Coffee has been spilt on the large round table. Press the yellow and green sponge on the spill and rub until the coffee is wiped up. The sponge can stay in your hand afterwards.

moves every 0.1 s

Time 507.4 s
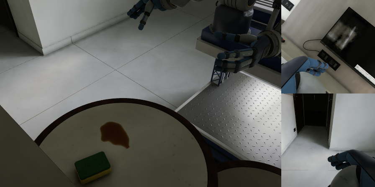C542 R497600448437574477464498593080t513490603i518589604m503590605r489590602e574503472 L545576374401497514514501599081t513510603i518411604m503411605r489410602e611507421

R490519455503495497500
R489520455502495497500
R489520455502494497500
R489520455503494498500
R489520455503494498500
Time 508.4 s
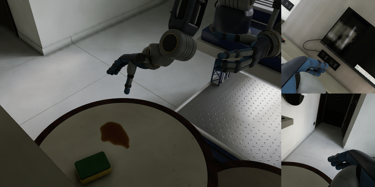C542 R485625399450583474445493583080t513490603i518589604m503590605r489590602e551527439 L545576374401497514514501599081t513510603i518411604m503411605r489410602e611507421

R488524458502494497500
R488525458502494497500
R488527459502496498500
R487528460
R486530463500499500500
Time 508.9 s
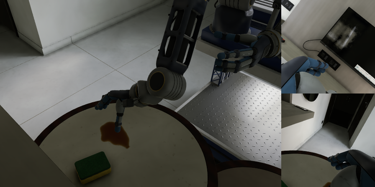C542 R478640376456586474440493580080t513490603i518589604m503590605r489590602e544548425 L545576374401497514514501599081t513510603i518411604m503411605r489410602e611507421

R486532465
R488531472
R490526481
R493518490
R497509495
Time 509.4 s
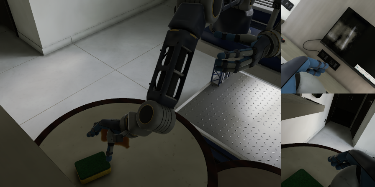C542 R472654365456586474439493579080t513490603i518589604m503590605r489590602e541570417 L545576374401497514514501599081t513510603i518411604m503411605r489410602e611507421

R499503498
hold
hold
hold
hold
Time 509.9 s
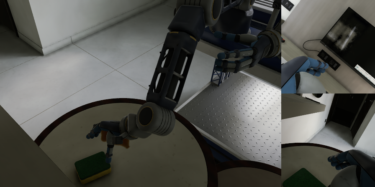C542 R472655364456586474439493579080t513490603i518589604m503590605r489590602e541572417 L545576374401497514514501599081t513510603i518411604m503411605r489410602e611507421

hold
R500498501
hold
R501498501
R501498501
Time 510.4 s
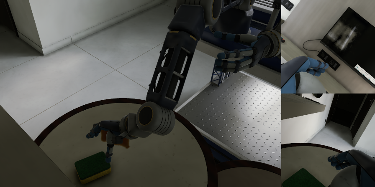C542 R472654364456586474439493579080t513490603i518589604m503590605r489590602e541571417 L545576374401497514514501599081t513510603i518411604m503411605r489410602e611507421

hold
R499501500
R496511498
R493521496499500500500
R491526495
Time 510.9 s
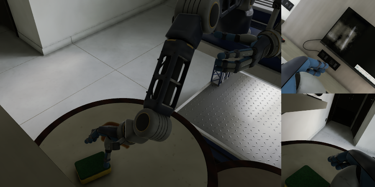C542 R470661363456586473439493579080t513490603i518589604m503590605r489590602e540577416 L545576374401497514514501599081t513510603i518411604m503411605r489410602e611507421

R491526494t500501500r500497500
R492524495t500505501i500497501m500498500
R493520496i500495501m500494500r500495500
R496512498t500515501i500488501m500488500r500488500
R499505499i500488500m500488500r500488500
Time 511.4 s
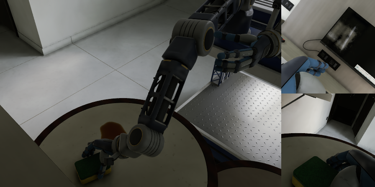C542 R466671361456586473439493579068t513500605i518580606m503581605r490580602e539594416 L545576374401497514514501599081t513510603i518411604m503411605r489410602e611507421

Rt500511500i500489500m500488500r500489500
Rt500510500i500489500m500488500r500489500
Rt500503500i500498500m500499500r500495500
Rt500509500i500496500m500499500r500496500
Rt500513499i500494500m500498499
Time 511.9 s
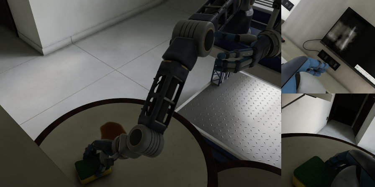C542 R466672361456585473439493579053t513507605i518573605m503573605r489570602e540595415 L545576374401497514514501599081t513510603i518411604m503411605r489410602e611507421

Rt500514499r500497500
Ri500493500m500496500
R500499501t500511499i500493500m500495500r500495500
R500498501t500511499i500493499m500495500r500495500
R499490503500496500500i500493499m500495499r500494500
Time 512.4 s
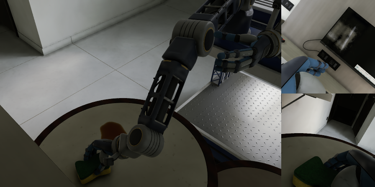C542 R466671361456586473439493579042t513513605i518567605m503569605r489568603e540595416 L545576374401497514514501599081t513510603i518411604m503411605r489410602e611507421

R498480506500492501500t500511498i500493499m500495499r500494500
R495473516500488501500
R492474527500486500500t500507499i500496500m500497500r500495499
R488483537500484500500t500505500i500497500
R487497542500483500500t499504500i500498500
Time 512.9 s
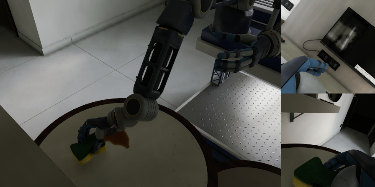C542 R462661373463585462421493561040t513513605i518565605m503566605r489564602e535568422 L545576374401497514514501599081t513510603i518411604m503411605r489410602e611507421

R490510538501485499500t499504500i500498500
R494518524501488499500t500504500i500499500m500499500
R497517512500492500500
R499510506500495500500t500504499 L500499500
R500503503
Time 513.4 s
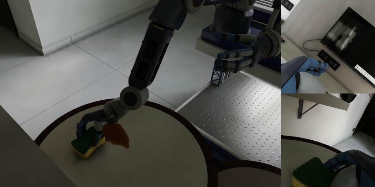C542 R459668383471586457412493546044t513510605i518566606m503567605r489564602e532565426 L545576373401497514514501599081t513510603i518411604m503411605r489410602e611507421

Rt499506499
Rt500510499i499496500m500498500
Rt500514498i499494499m500497499 L501499501
hold
Rt500511499m500497500
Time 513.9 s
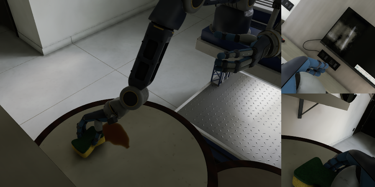C542 R459668383471586457412493546039t513514604i517564605m503566605r489564602e531566426 L545576374401497514514501599081t513510603i518411604m503411605r489410602e611507421

Rt500507500i500498500m500498500
R501499500t499505500m500499500r501497500
Rt499504500i500499500r501496500
hold
Rt500504500i500499500
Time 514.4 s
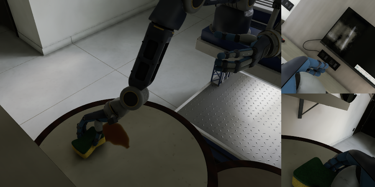C542 R459668383471586457412493546042t513511605i517566605m503566605r490563603e531566426 L545576374401497514514501599081t513510603i518411604m503411605r489410602e611507421

hold
R501500500m500499500
R503506500
R505512501t499507499
R507513501500500501500t500512498i500495499m501497499
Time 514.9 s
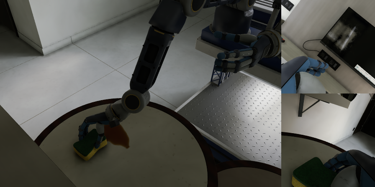C542 R461672383471586457412493546043t514510605i517566605m503566605r490563603e531568426 L545576374401497514514501599081t513510603i518411604m503411605r489410602e611507421

R511510501t500514498i500494499
R520506501r500498499
R530504501t498508499i500496500m500498500
R540503501t498504500i500497500r500498499
R547502502t498503500m500499500r500499500
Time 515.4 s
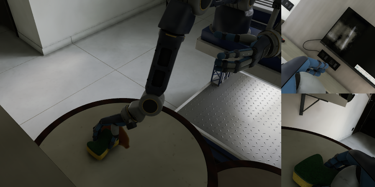C542 R474673383470585457412492546039t515514605i518567605m504566605r490565602e535566423 L545576374401497514514501599081t513510603i518411604m503411605r489410602e611507421

R550502504500500499500t498502500i500497500r500499500
R548502508i500497500r499500500
R541502516t498503500i500497500
R530502522
R504502524t498503500i500497500r500499500
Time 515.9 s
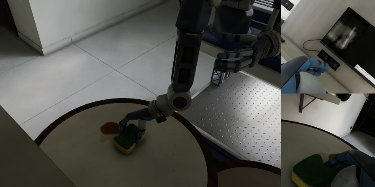C542 R493673390470585457412492546043t515511605i518567606m504567605r489566602e542559420 L545576374401497514514501599081t513510603i518411604m503411605r489410602e611507421

R479502522t498507499i500495500
R462501516t498512498i500494499m499497499r500499500
R453501509t499516498i500493499m499496500r500498500
R450501506t499516498i499493499
R451500507t499512499i500495500m500498500
